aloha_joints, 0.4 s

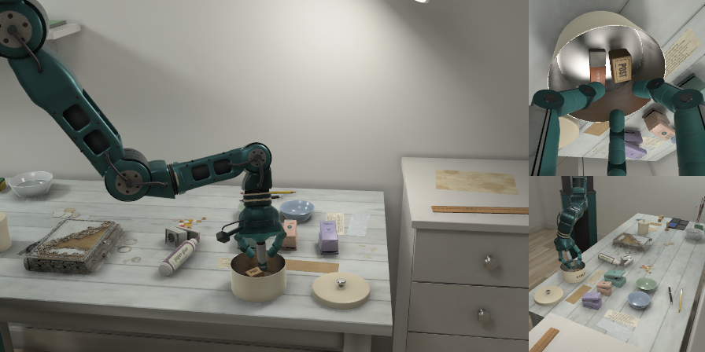R joints 20 22 76 -22 -100 -79, 489 -147 76, 21 24 -95, 52 79 32, 34, tips 0 -25 153, 25 14 152, -20 12 151. Torso joints 734. Camera -191 -1122 749, 54 76 -37, 81 -59 -3
[0.354, 0.381, 1.330, -0.380, -1.750, -1.377, 0.23, 0.000, -0.025, 0.153, 0.025, 0.014, 0.152, -0.020, 0.012, 0.151, 0.734]

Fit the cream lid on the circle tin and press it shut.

[0.376, 0.497, 1.323, -0.450, -1.732, -1.652, 0.23, 0.000, -0.025, 0.153, 0.022, 0.012, 0.152, -0.022, 0.013, 0.152, 0.734]
